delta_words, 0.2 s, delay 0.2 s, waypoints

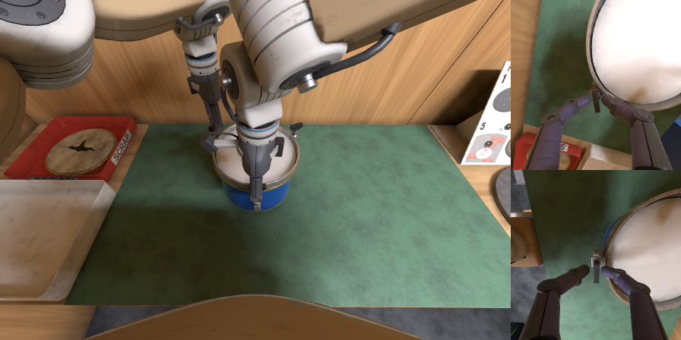R 3 350 217, 0 100 0, 5 0 100, 17, tips 0 -17 146, 0 16 146. L -103 348 401, -1 100 1, 40 1 -92, 16, tips 0 17 146, 0 -16 146. Base. Head 0 53. Camera 527, 0 80 59, 100 0 0

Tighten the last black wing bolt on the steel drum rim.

R right 1 away 2 cw 1 close 15t500509500i500492500 L left 1 down 3 near 2 close 15t500491500i500507500 B500500500 E501500
